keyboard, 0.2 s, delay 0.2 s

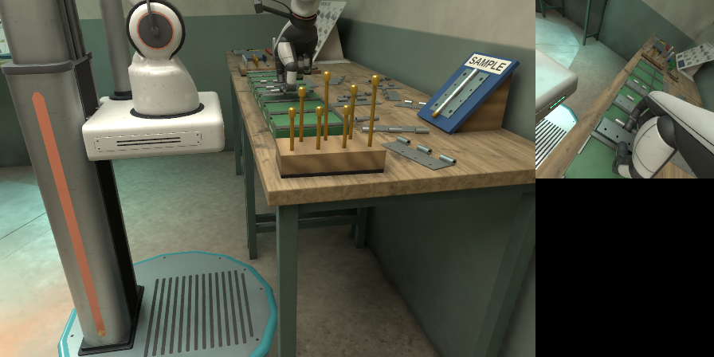R 44 244 1037, -3 99 -16, -15 15 98, 15, tips 24 41 155, 25 90 156, 9 64 89, -14 60 80, -31 60 73. Base. Camera 1118, -1 43 90, 100 2 0

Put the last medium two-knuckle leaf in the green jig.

> f4 x15
